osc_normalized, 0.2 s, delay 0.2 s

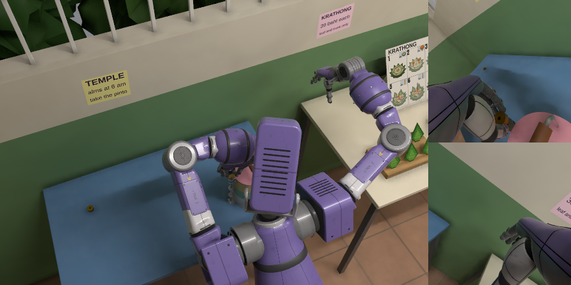R 544 -466 295, 0 0 -100, 100 0 0, 96, tips 15 -12 123, 21 106 124, 4 106 125, -13 107 122. L 392 -7 197, -1 0 -100, -48 -88 0, 19, tips 14 -31 123, 23 -64 124, 7 -65 125, -10 -43 56. Base. Camera -403 379 1502, 57 -23 -79, -40 -92 -2

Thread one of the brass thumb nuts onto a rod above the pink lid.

[0.000, 0.000, 0.000, 0.000, 0.000, 0.000, -1.00, 0.000, 0.000, 0.000, 0.000, 0.000, 0.000, 0.000, 0.000, 0.000, 0.000, 0.000, 0.000, 0.002, -0.002, -0.009, 0.000, 0.000, 0.000, 0.93, 0.000, 0.000, 0.000, 0.000, 0.000, 0.000, 0.000, 0.000, 0.000, 0.000, 0.000, 0.000, 0.000, 0.000, 0.000]
